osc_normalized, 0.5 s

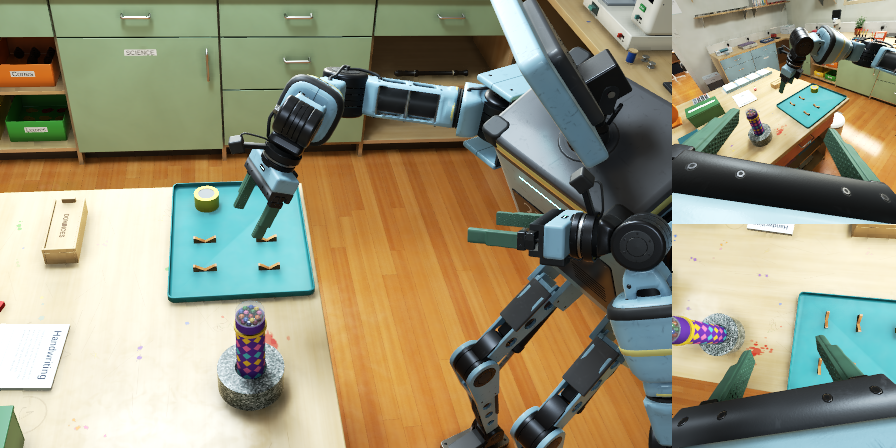R 642 -283 228, 43 -5 -90, -8 -100 2, 80. L 432 95 409, 47 -82 -32, -86 -36 -35, 110. Camera 1092 644 1091, -44 -63 -65, -85 52 6

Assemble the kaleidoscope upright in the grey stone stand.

[-0.183, -0.659, -0.182, -0.001, -0.020, -0.289, -0.50, 0.000, 0.000, 0.000, 0.000, 0.000, 0.000, -1.00]
